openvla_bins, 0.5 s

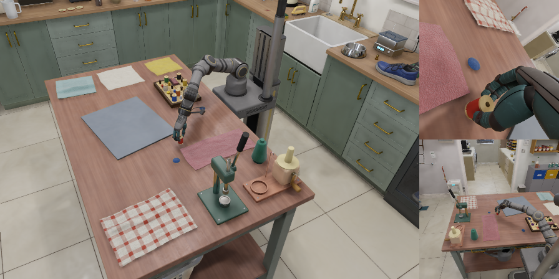R -143 -11 1589, -3 76 65, -54 53 -65, 22, tips 13 23 104, 20 58 105, 5 57 105. Base. Camera 1084, 4 -76 -65

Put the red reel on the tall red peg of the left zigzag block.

134 55 151 128 122 124 21 129 129 128 128 128 128 128 128 128 128 128 128
